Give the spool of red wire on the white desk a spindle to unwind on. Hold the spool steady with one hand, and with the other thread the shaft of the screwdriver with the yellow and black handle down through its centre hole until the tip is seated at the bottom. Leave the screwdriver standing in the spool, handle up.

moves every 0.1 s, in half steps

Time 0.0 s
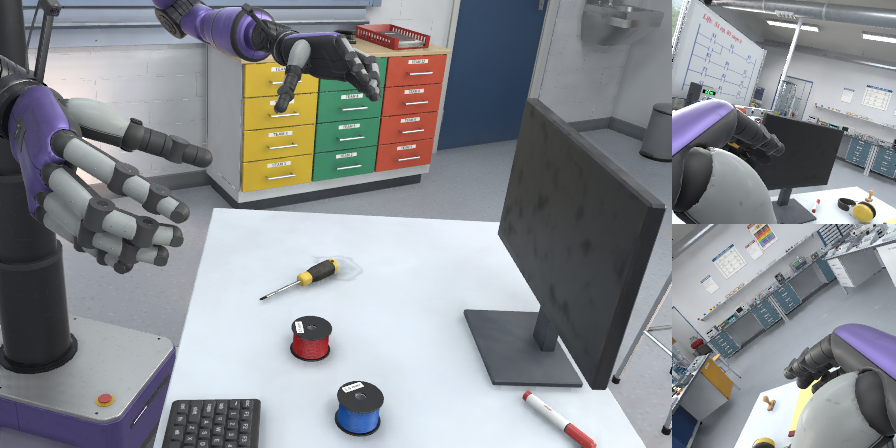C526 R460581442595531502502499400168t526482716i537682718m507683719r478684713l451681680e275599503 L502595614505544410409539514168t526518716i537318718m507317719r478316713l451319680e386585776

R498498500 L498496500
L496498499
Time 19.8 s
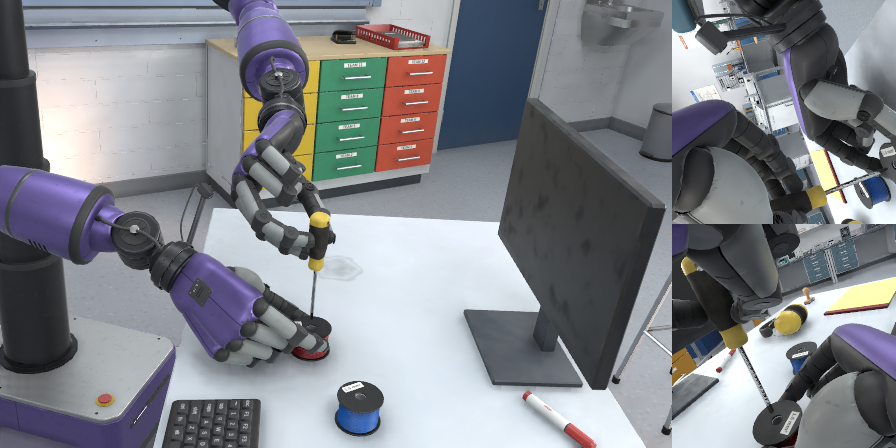C526 R503669492581553524534490407033t526541717i526623719m511579609r482575598l461573589e313607527 L501625495564542436571500570024t527445717i542397719m511393719r482425598l461427589e441546671

L495514505
L496510503498498498500
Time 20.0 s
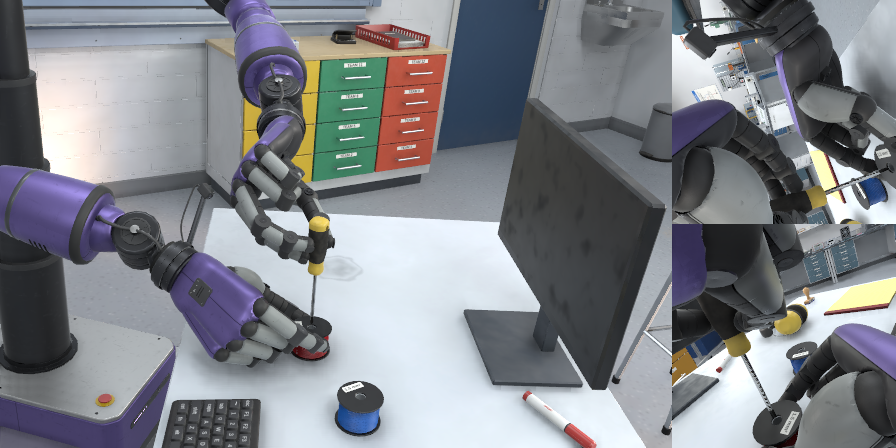C526 R503669493581553524534490407033t526541717i526623719m511579609r482575598l461573589e313607527 L501627496564541435571500570024t527445717i542397719m511393719r482425598l461427589e439550671

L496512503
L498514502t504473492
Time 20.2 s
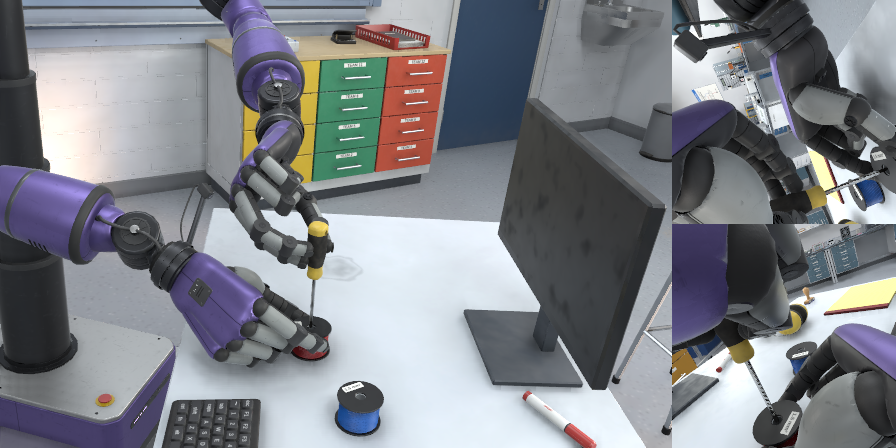C526 R503669493581553524534490407033t526541717i526623719m511579609r482575598l461573589e313607527 L501629496565540435571500571024t527445717i542397719m511393719r482425598l461427589e437552671

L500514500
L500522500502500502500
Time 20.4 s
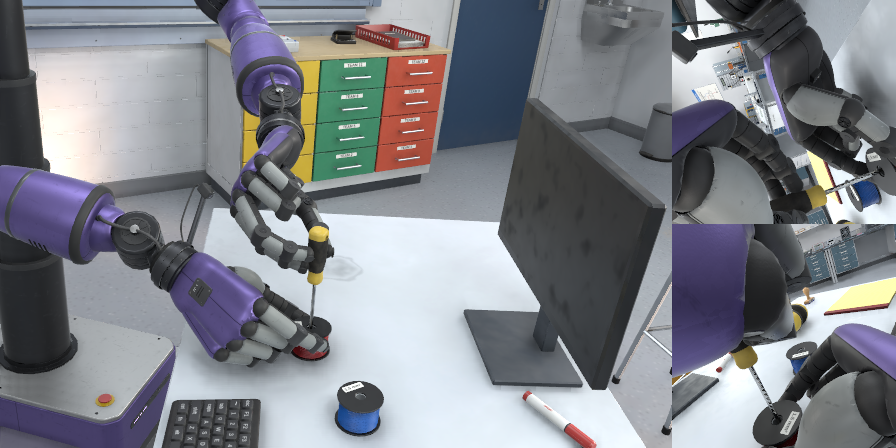C526 R503669493581553524534490407033t526541717i526623719m511579609r482575598l461573589e313607527 L501632495564541435571500571024t527445718i542397719m511393719r482425598l461427589e435554670

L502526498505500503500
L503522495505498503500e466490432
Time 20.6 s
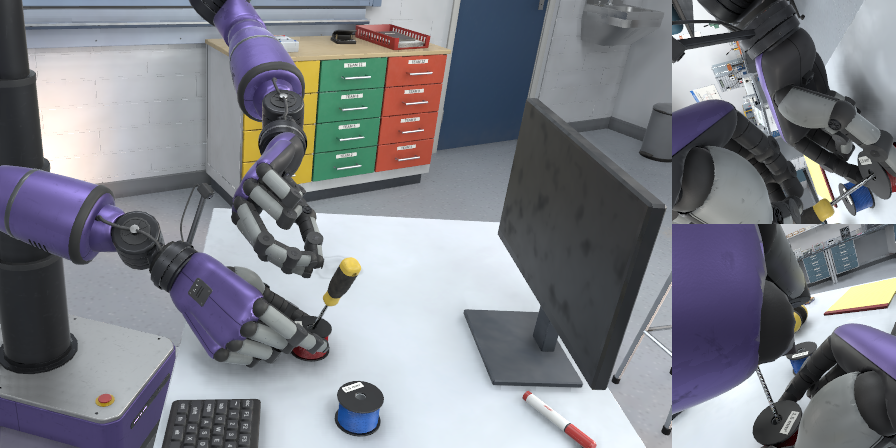C526 R503669493581553524534490407033t526541717i526623719m511579609r482575598l461573589e313607527 L502635495563543435571500570000t530425712i540406716m510404714r482425598l461427589e433554667

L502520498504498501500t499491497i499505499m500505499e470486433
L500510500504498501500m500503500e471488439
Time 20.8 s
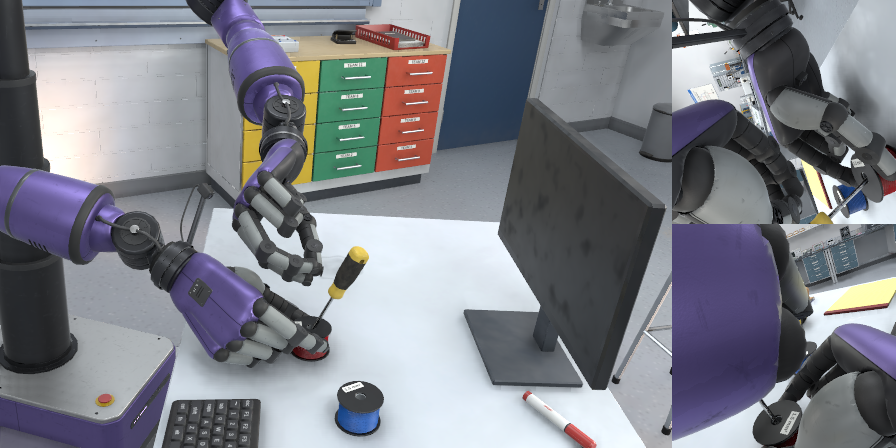C526 R503669492581553524534490407033t526541717i526623719m511579609r482575598l461573589e313607527 L502638494563544436571500570000t529425712i540406717m511406714r482425598l461427589e431554663

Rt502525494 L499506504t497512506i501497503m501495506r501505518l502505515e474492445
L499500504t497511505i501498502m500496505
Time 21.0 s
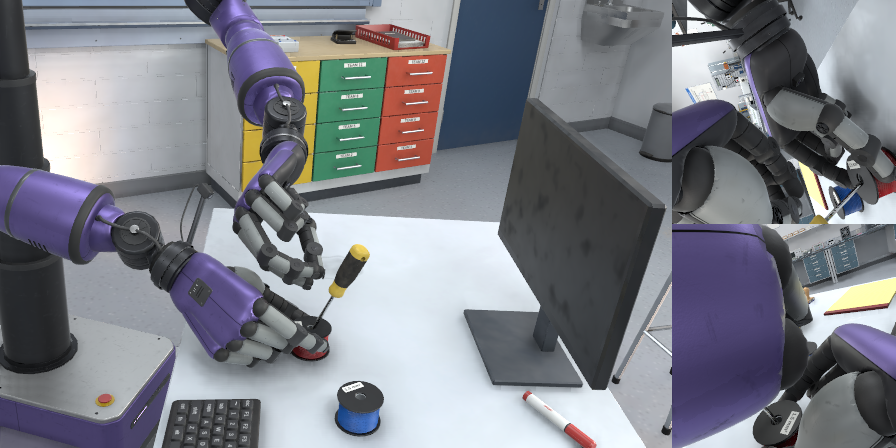C526 R503669493581553524534490407033t526541717i526623719m511579609r482575598l461573589e313607527 L502640494563545437571500571000t528430715i541404719m511403718r483429608l462431597e431553662

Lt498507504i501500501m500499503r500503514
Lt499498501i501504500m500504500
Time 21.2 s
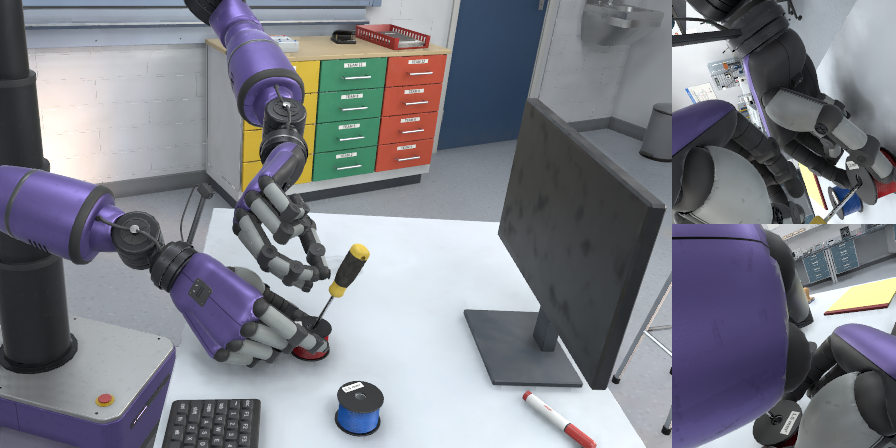C526 R503669492581553524534490407033t526541717i526623719m511579609r482575598l461573589e313607527 L502640494563545437571500571004t526434717i541405719m511403719r483430615l463432604e430553661

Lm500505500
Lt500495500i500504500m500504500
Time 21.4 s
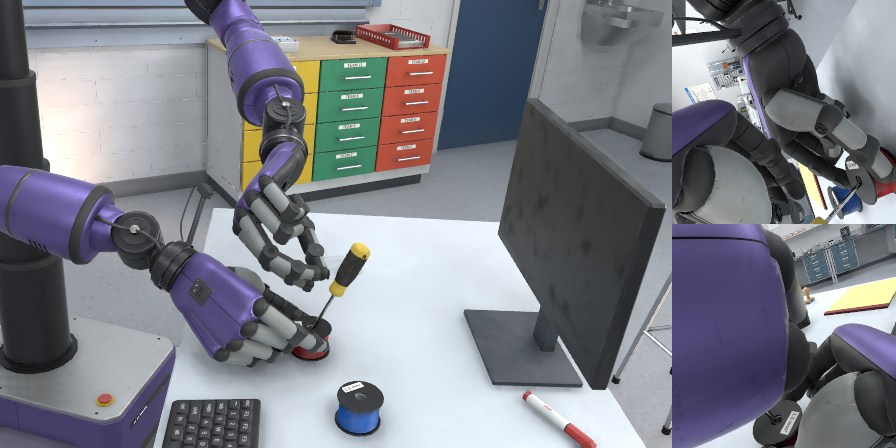C526 R503669493581553524534490407033t526541717i526623719m511579609r482575598l461573589e313607527 L502640494563545437570500571000t526431718i542407719m511406719r483430615l463432604e431553661

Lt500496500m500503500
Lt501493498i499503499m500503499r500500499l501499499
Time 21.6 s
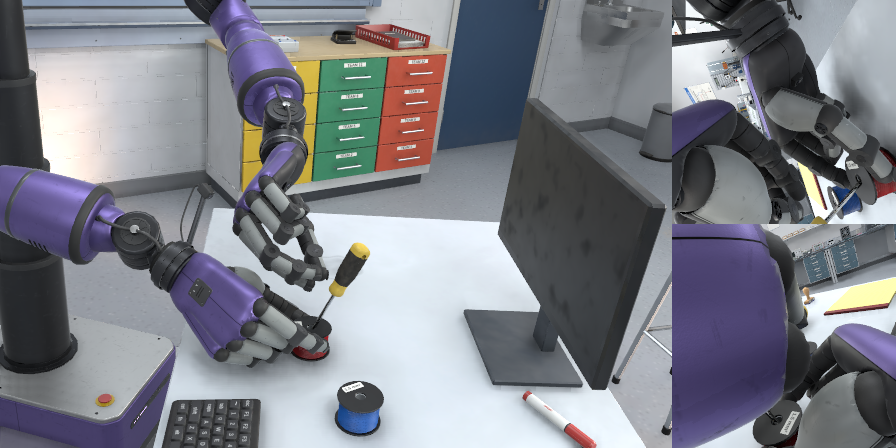C526 R503669493581553524534490407033t526541717i526623719m511579609r482575598l461573589e313607527 L502640494563545437570500571000t526429718i542409719m511408719r483430615l463432604e431553661

L493484511t500499499i500497500m500497500
L489474520t500515501i502484501m500483502l501500500
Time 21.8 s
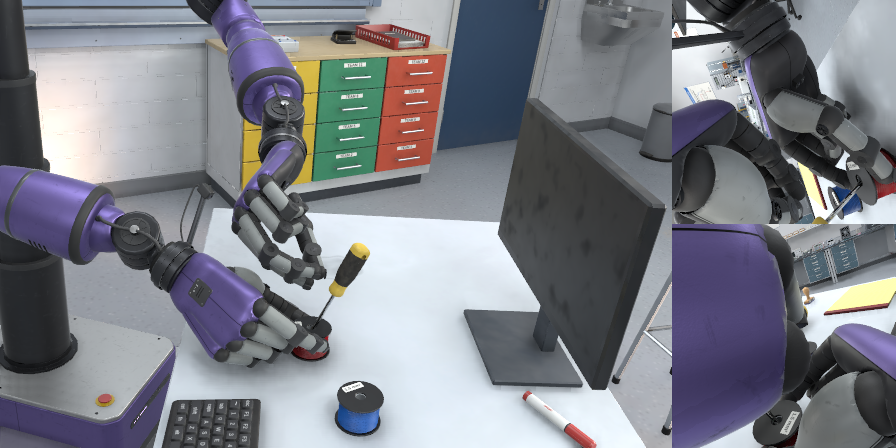C526 R503669492581553524534490407033t526541717i526623719m511579609r482575598l461573589e313607527 L501639495564545437570500571000t527428717i541407719m511406719r483430615l463431603e432553663

L493468523498496502500t500526501i501479501m500476501r500500501l500500501
R498496502 L501472520497494506500t500527501i499478501m500482499
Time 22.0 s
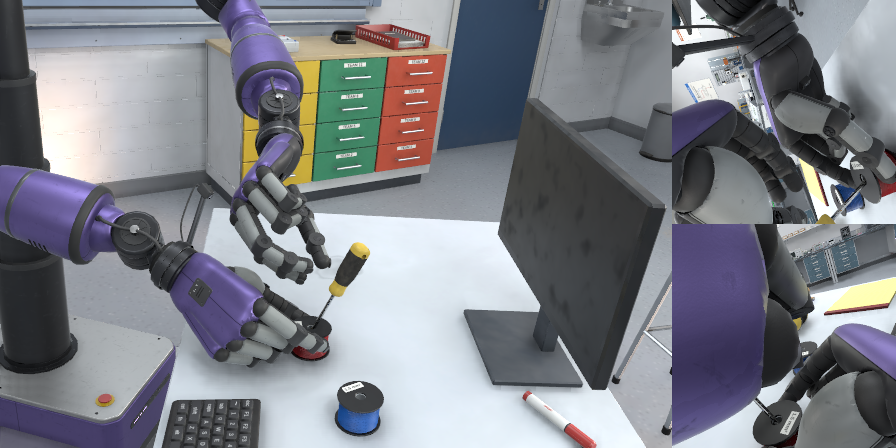C526 R503669493581553524534490407033t526541717i526623719m511579609r482575598l461573589e313607527 L501636498565546439568501573030t527446718i543391720m511389720r483430615l463431604e435552668

L506480511497492510500t500518500i499482500m500484499l500500501
L508484503497492510500
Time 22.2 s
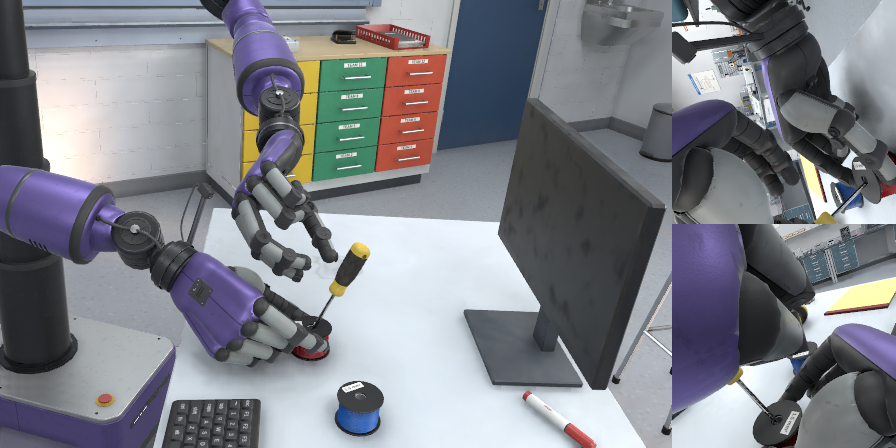C526 R503669493581553524534490407033t526541717i526623719m511579609r482575598l461573589e313607527 L502635499564548440566505575051t526457718i542380720m511381719r483430616l463431604e437551671

L510484501499490510500
L510484503499490510500
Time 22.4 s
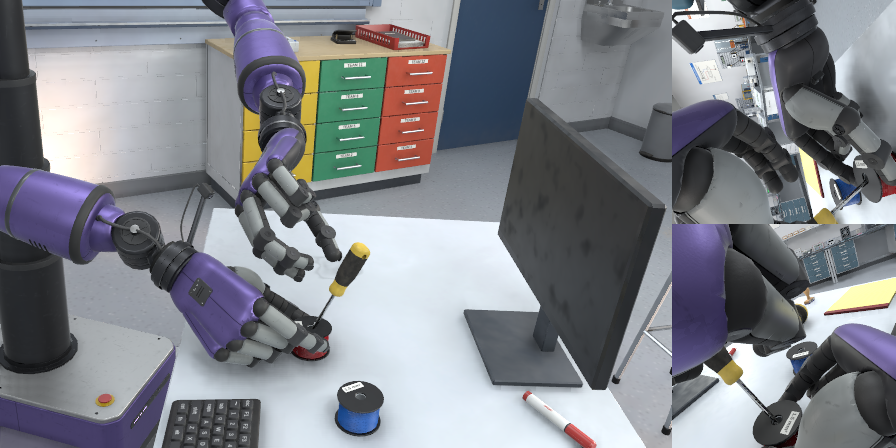C526 R503669493581553524534490407033t526541717i526623719m511579609r482575598l461573589e313607527 L503634499565550443563508577055t526459718i542377720m511377719r483430616l463432604e438550670

L508482503497490508500
L509486505497488508500
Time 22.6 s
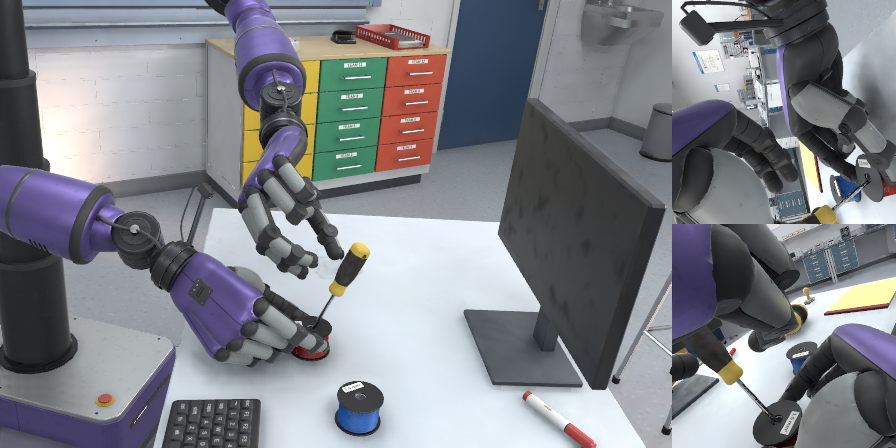C526 R503669493581553524534490407033t526541717i526623719m511579609r482575598l461573589e313607527 L504634499565552445559511580056t526459718i542377720m511377719r483430616l463432604e439549670

L510486503497488508500
L510484501497490508500
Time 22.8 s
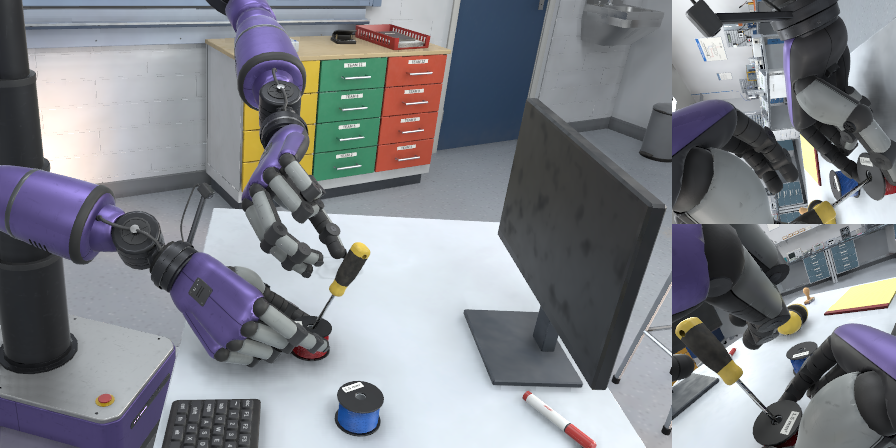C526 R503669493581553524534490407033t526541717i526623719m511579609r482575598l461573589e313607527 L506633500565554447555514582056t526459718i542377720m511377719r483430616l463432604e439548670

L508484501497490510500
L508484501499490508500
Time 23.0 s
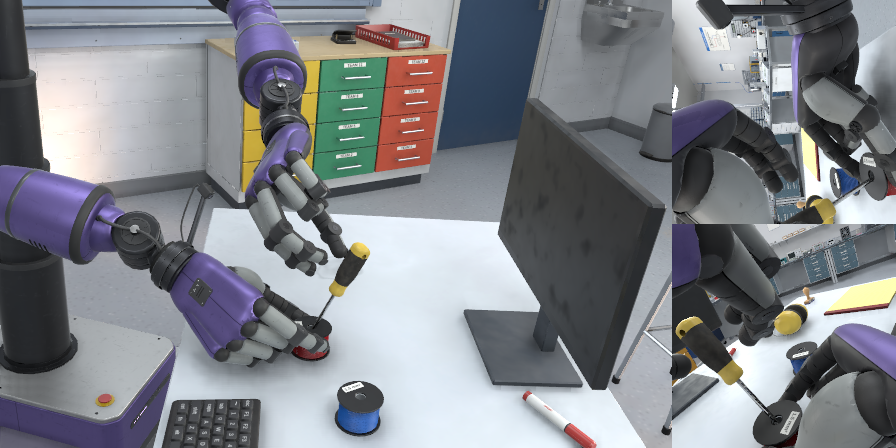C526 R503669493581553524534490407033t526541717i526623719m511579609r482575598l461573589e313607527 L507632500565557449551517584056t526459718i542377720m511377719r483430616l463432604e440547670

L508484503499490508500
L508484501497490510500
